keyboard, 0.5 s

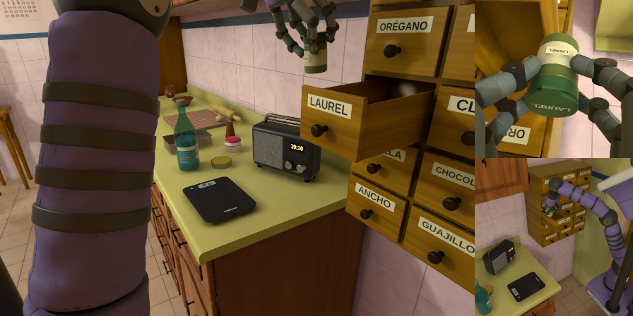R 141 35 582, 50 86 6, -40 17 90, 23, tips 19 -17 146, 18 21 146, -18 21 146, -18 -24 146. Camera 1398, -2 41 91, 100 5 0

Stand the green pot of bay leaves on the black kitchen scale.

> a66 f70 w62 k1 q5 j1 x15
